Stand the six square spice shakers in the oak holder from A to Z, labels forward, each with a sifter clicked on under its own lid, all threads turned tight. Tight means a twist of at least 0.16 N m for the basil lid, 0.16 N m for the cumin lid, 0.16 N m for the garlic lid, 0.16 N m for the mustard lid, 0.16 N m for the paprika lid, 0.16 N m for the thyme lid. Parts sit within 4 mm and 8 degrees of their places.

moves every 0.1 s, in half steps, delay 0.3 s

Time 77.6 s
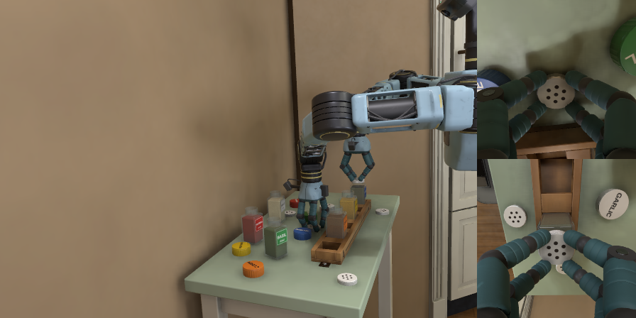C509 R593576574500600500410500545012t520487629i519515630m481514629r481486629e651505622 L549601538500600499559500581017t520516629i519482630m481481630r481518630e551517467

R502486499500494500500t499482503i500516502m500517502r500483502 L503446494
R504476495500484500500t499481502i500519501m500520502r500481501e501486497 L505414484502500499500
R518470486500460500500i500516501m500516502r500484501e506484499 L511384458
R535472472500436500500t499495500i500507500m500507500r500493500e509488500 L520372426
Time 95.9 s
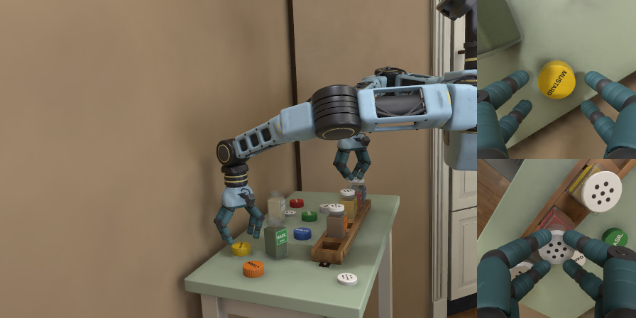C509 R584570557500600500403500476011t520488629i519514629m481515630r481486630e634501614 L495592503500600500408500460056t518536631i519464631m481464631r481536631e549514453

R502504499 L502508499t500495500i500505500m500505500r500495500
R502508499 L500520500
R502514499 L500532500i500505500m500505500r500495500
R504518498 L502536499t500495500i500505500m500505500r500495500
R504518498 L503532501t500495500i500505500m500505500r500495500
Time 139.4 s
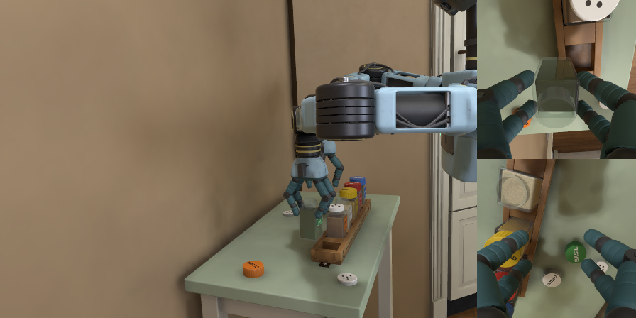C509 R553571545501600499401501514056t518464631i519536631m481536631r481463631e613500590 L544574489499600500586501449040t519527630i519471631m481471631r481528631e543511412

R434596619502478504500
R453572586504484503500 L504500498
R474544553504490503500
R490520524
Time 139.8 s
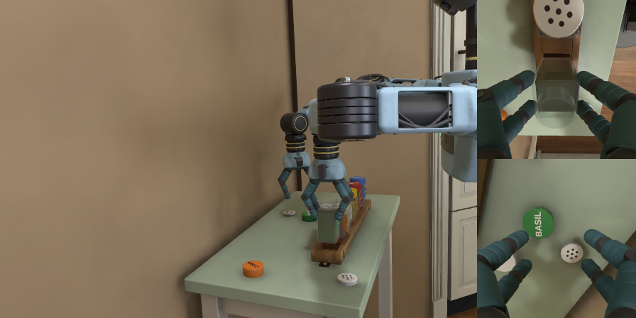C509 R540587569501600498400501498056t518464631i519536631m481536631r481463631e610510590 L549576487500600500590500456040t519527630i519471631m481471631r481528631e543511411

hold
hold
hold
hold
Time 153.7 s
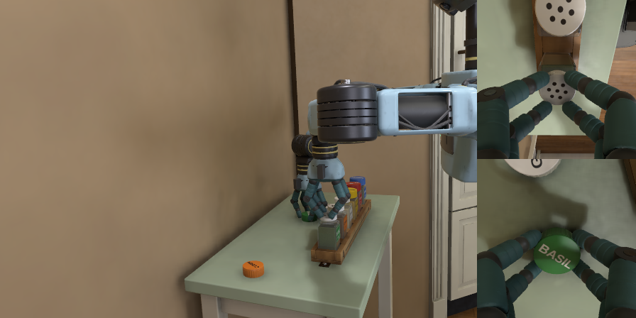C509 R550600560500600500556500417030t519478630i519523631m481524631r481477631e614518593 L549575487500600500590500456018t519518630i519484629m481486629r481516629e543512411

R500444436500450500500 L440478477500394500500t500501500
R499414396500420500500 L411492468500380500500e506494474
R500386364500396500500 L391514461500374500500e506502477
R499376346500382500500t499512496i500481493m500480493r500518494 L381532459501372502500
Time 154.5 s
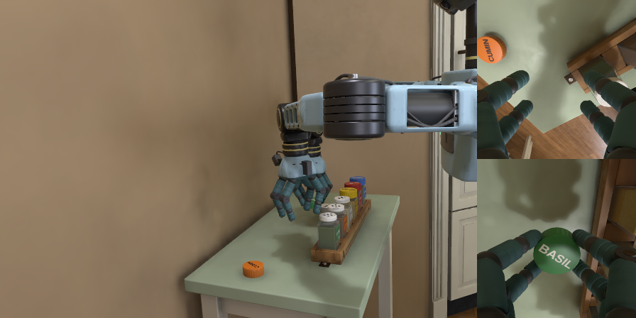C509 R549578533500600500597500475030t519478630i519523631m481524631r481477630e603507583 L526574480501600500577499564055t519536631i519464631m481465631r481536631e545512406

R502490347497382499500m501476491e440506392 L429562477499380503500
R502500363497394499500e453514398 L458556486499392503500
R504506401497422499500e469516426 L484540495499422503500
R504510439498452501500e484510452 L497524499499452503500
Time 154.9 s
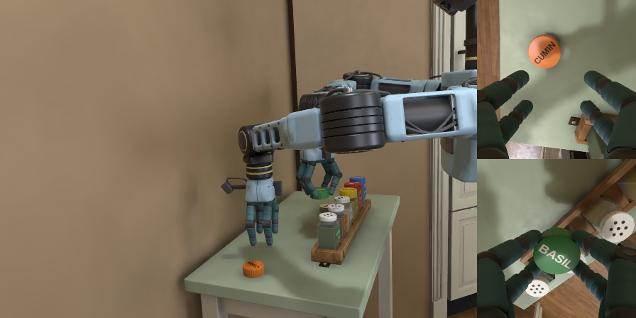C509 R549568504500600502586499552029t519478630i519523631m481523631r481478630e590504564 L505585473501600500506500600055t519536631i519464631m481465631r481536631e544517409

R502510474496478502500e492506477 L503510501499478503500
Rt500512497i501480493m501480493r501518494e498508496
Rt500510498i501484495m501483495r501515496
Rr501515495 L503498501500500500500
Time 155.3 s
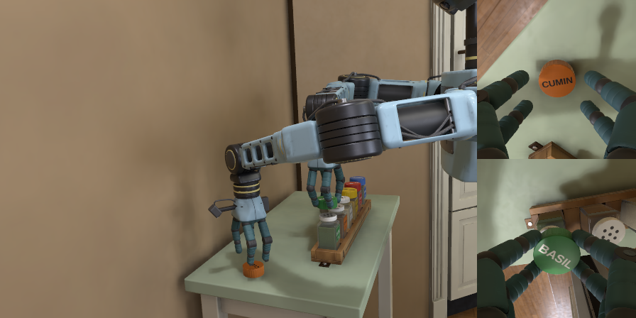C509 R549569487501600501554499584029t519478630i519523631m481523631r481478630e586506553 L501592471501600500461500592055t519536631i519464631m481465631r481536631e543519410

Rt499510497i501484495m501483495r501515495
R503498501i501484495m501483495r501516495
hold
R504498503 L504498503
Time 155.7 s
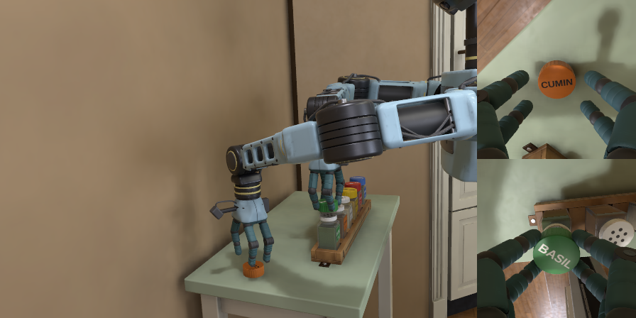C509 R549570487500600500553500585030t519477631i519523631m481523631r481477631e586507554 L501592472500600500460500591056t519536631i519464631m481465631r481536631e543519410

R505498504
hold
hold
hold
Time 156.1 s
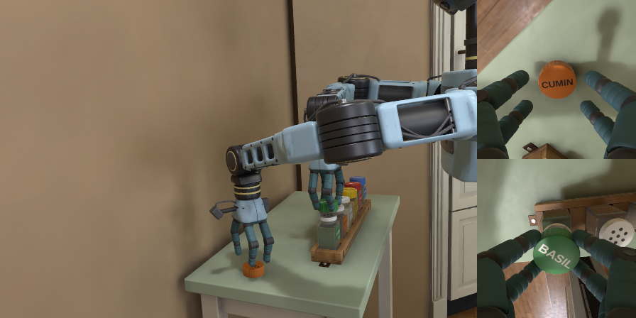C509 R549569487500600500553500585030t519477631i519523631m481523631r481477631e586507554 L502592472500600500460500592056t519536631i519464631m481465631r481536631e543519410

R503504501 L503508501t500495500i500505500m500505500r500495500
R502512499 L503520501
R502520499 L503530501t500495500
R503526501 L501534502t500495500i500505500m500505500r500495500
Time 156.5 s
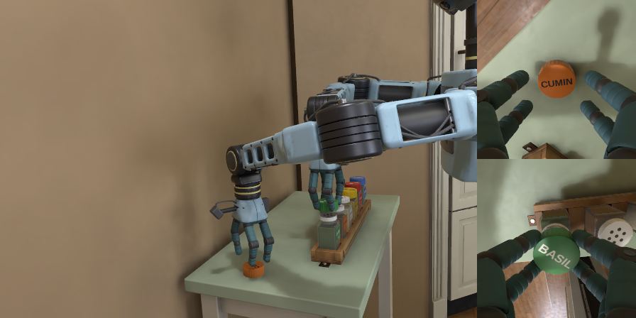C509 R549569487500600500553500585030t519477631i519523631m481523631r481477631e586507554 L502592472500600500460500592054t519535631i519465631m481465631r481535631e543519410

R503528501 L503532501t500495500i500505500m500504500r500495500
R504526503 L503524501t500495500i500505500m500505500
R504520503 L503512501t500495500i500505500m500504500r500495500
R503514501 L503504501t500495500i500505500m500504500r500495500
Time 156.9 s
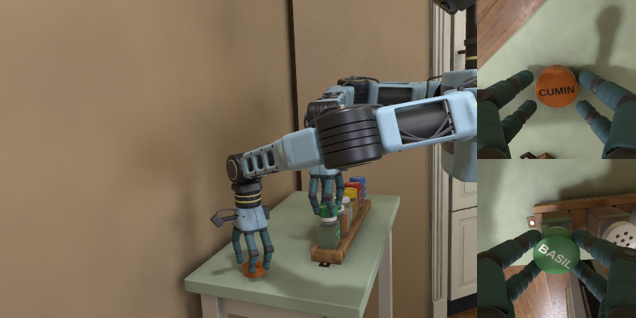C509 R549574487500600500553500585030t519477631i519523631m481523631r481477631e586509554 L501598472500600500460500591042t519529631i519470631m481471631r481529631e543522411

L503500501t500495500i500505500m500504500
Rt499511497i501482494m501482494r501517494 Lt499500500i500505500m500499500r500495500
Rt499513496i501480493m501479493r501519493 Lt500497499i500505499m500505499r500495499
Rt499514496i501478492m501477492r501522492 Lt500491497i500514496m500515496r500486496
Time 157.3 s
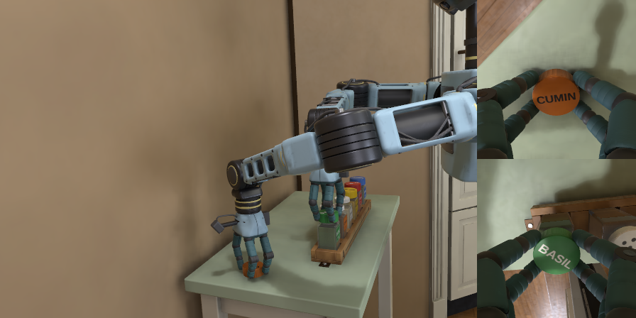C509 R549576487500600500553500585030t519477631i519523631m481523631r481477631e585510554 L501600472500600500460500592033t519524631i519475631m481474631r481525631e543523412

Rt499515495i501476491m501476491r501523491 Lt500484495i500523492m500524492r500478492
R503504501500504500500i501476491m501476491r501522491 Lt500484494i500524491m500525491r500476491
R503502501500526500500i501477491m501476491r501522491
R503502501500556500500i501477491m501476491r501522491e500492496 Lm500523491
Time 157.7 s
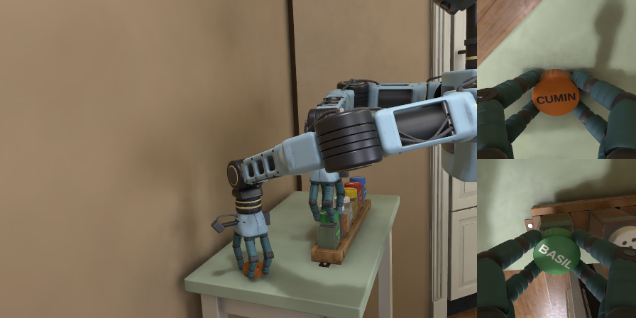C509 R549577487500600500553500585029t519478631i519523631m481523631r481477630e585510554 L501600472500600500460500592029t519522631i519477631m481476631r481523631e543523412

R503502501500590500500i501477491m501476491r501522492 Lt499486495
R504502500500616500500i501476491m501476491r501522492
R504502500500632500500i501476491m501476490r501522491
R503502501500640500500i501476491m501476490r501522491e499490494
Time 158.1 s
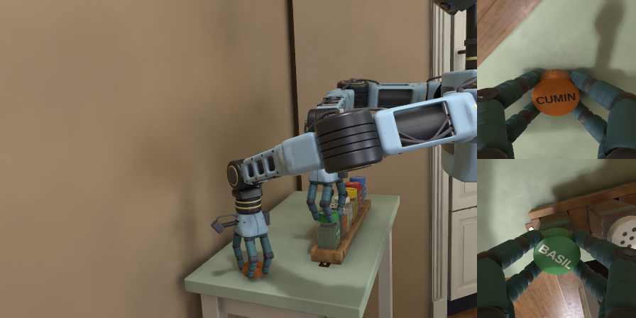C509 R549577487500600500575500566029t519478630i519523631m481523631r481478630e585509553 L501600472500600500460500592028t519521630i519477631m481476631r481522631e543523411

R503502501500644500500i501476491m501476491r501522492
R503502501500644500500i501477491m501476491r501522491
R503502501500644500500i501476491m501476491r501522491e499490494
R503502501500644500500i501477491m501476491r501522491
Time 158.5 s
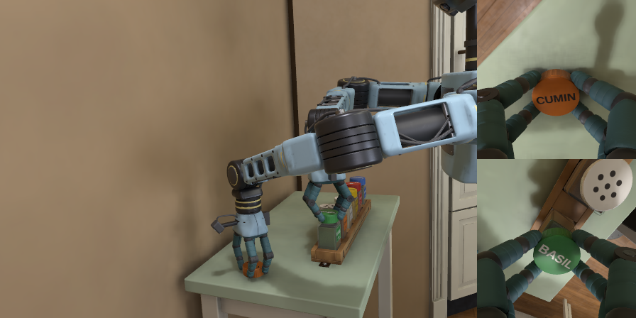C509 R549577487500600500599500488029t519478630i519523631m481523631r481478630e586508553 L501600472500600500460500592028t519521630i519477631m481476631r481522631e543523411

R503502501500644500500i501476491m501476491r501522491
R502502499500644500500i501476491m501476491r501522491e500492496
R502502499500644500500i501477491m501476491r501522491
R502502499500644500500i501477491m501476491r501522491e501484493
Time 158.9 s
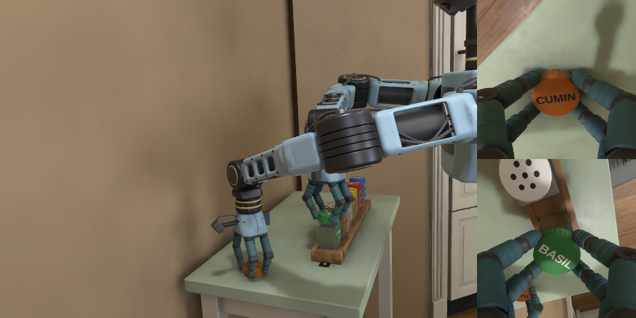C509 R549577487500600500553500415029t519478630i519523631m481523631r481478630e586506553 L501600472500600500460500592028t519521630i519477631m481476631r481522631e543523411

R503502501500644500500i501477491m501476491r501522491
R503502501500644500500i501477491m501476491r501522491e501486493
R503502501500644500500i501477491m501476491r501522491
R500502500500644500500i501477491m501476491r501522491e502482492
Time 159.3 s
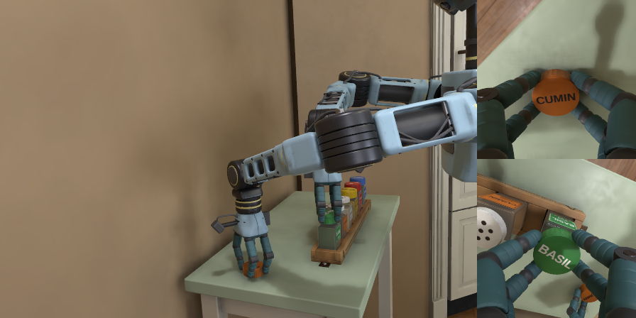C509 R549577487500600500467500406029t519478630i519523631m481523631r481478630e586503552 L501600472500600500460500592028t519521630i519477631m481476631r481522631e543523412

R501502502498644501500i501477491m501476491r501522491
R501502502500644500500i502477491m501476491r501522491
R503504501500644500500i502477491m502476491r502522491e503480489
R502502499500644500500i502477491m502476491r502522491
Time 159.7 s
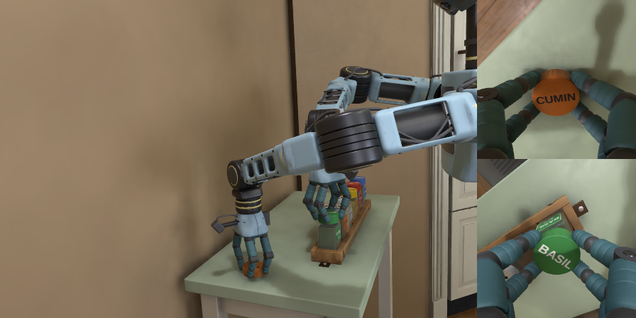C509 R549577487500600500406500467029t519478630i519523631m481523631r481478630e586500551 L501600472500600500460500592028t519521630i519477631m481476631r481522631e543523412

R502502499501644502500i502477491m502476491r502522491
R501502502500644500500i502477491m502476491r502522491e503478485
R501502502500644500500i502477491m502476490r502522491
R503502501500642500500i502477491m502476490r502522491
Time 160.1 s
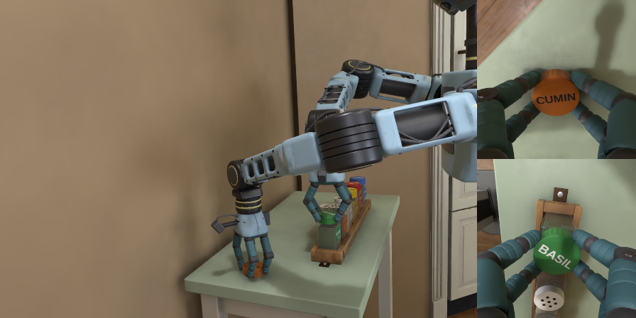C509 R549577487500600500415500552029t519478630i519523631m481523631r481478630e587497549 L502600472500600500460500592028t519521630i519477631m481476631r481522631e543523412

R503502501501628502500i502477492m502476491r502522492e504480482
R503502501501610502500i502477491m502476491r502522491
R503502501500586500500i502477491m502476491r502522491
R503502501500568500500i502477491m502476491r502522491e502490487
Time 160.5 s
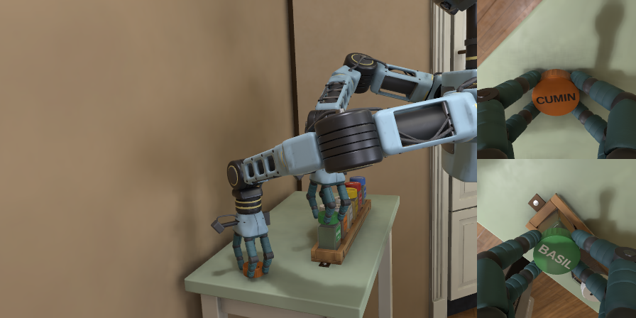C509 R549577487500600500485500599029t519478630i519523631m481523631r481478630e588492546 L501600472500600500460500592028t519521630i519477631m481476631r481522631e543523412

R503502501500554500500i502477491m502476491r502522492e505482479
R504502500500546500500i502477492m502476491r502522492e516456453
R504502500500544500500i502477492m502476491r502522492e525440432 Lt500487496i500524490m500524491
R503502501500542500500i502477492m502476491r502522492e531440422
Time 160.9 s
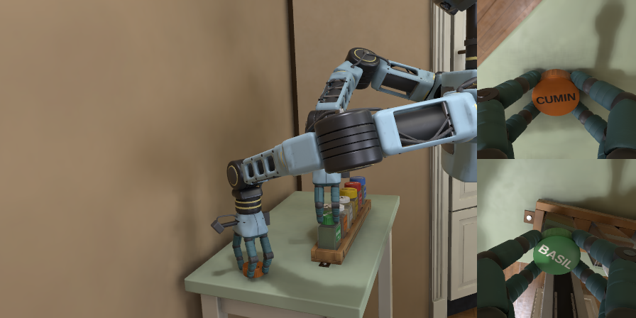C509 R549578487500600500531500595029t519478630i519523631m481523631r481478630e589489544 L501600472500600500460500592028t519521630i519477631m481476631r481522631e543523412

R503502501500530500500i502477491m502476491r502522492
R503502501500518500500i502477491m502476491r502522492e512484467
R503500501500500500500i502477491m502476491r502522492e498504501
Ri502477491m502476490r502522491
